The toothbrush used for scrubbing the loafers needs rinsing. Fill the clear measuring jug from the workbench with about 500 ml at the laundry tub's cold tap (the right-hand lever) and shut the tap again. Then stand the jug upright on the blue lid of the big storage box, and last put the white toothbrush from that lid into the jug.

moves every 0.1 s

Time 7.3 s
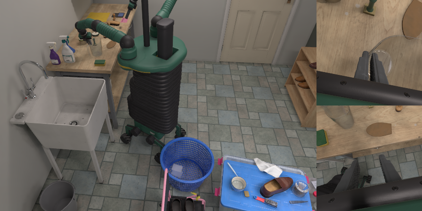C544 R423753806456590504508500600044e529705802 L331810787509590542599493492007e378724705

L501498497
hold
hold
L501487499
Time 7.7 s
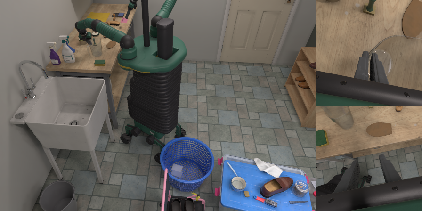C544 R423753806456590504508500600044e529705802 L331810786509590542599493492007e378723705

L501473499
L502458497500499500500
L504450493
L508449484500495499500
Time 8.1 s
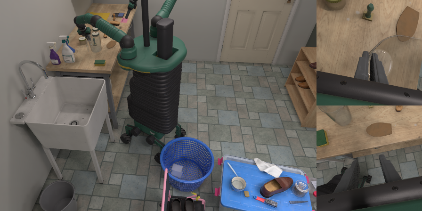C544 R422753806456590504508500600044e529705802 L331796786508590542600494494007e379712703

L514455473500492499500e510443474
L519465462500489499500
L521473455500487499500
L522477452499486499500
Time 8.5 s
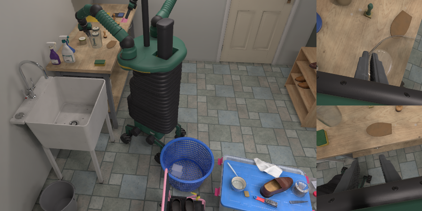C544 R423753806456590504508500600044e529705802 L338781772501590544599494509007e386686690

L523478453499487499500
L523478454499487499500
L522478454499486499500
L522478453499486498500
